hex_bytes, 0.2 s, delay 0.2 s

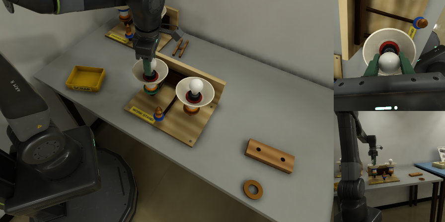R -45 478 503, 0 100 0, -23 0 -97, 41. Camera 661, 2 83 56, 100 -2 0

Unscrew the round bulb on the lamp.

8008018007FE8042AFA8A
